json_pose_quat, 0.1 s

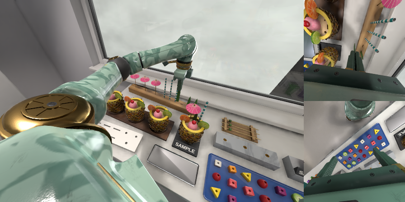R 375 -164 251, 0 1 -100, 0 100 1, 110. L 535 369 203, 3 0 -100, 92 39 3, 2. Base. Head 52 42. Camera 108 66 569, 46 58 -68, 78 -62 0
{"right": {"position": [0.375, -0.164, 0.251], "rotation": [0.000, 0.000, 1.000, 0.004], "gripper": 0.110}, "left": {"position": [0.535, 0.369, 0.203], "rotation": [0.013, 0.552, 0.833, 0.008], "gripper": 0.002}, "base": [0.000, 0.000, 0.000], "head": [0.901, 0.741]}

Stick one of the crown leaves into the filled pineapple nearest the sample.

{"right": {"position": [0.375, -0.165, 0.251]}, "left": {"position": [0.484, 0.363, 0.222], "rotation": [0.007, 0.547, 0.837, 0.001], "gripper": 0.000}, "base": [0.000, 0.000, -0.001], "head": [0.899, 0.741]}
